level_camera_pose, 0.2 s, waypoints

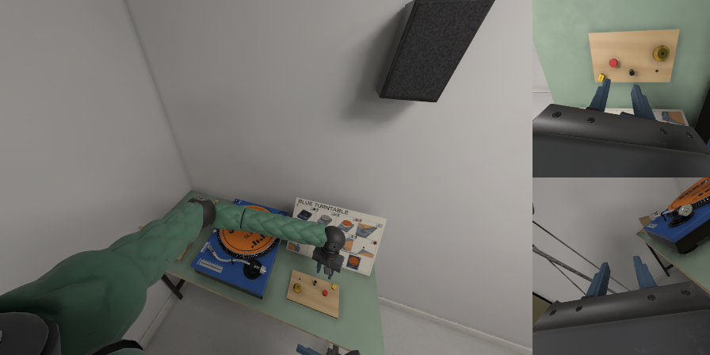R 92 722 69, -92 0 39, 35 43 83, 42. L 245 790 334, 1 99 -17, -83 10 55, 38. Base. Head 9 39. Camera 925, 0 63 78, 100 0 0
R523681267408500539535543583042 L561697334501599483417510555038 B500500500 E500500

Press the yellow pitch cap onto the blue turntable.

L570705332500600492423506564038 E499500
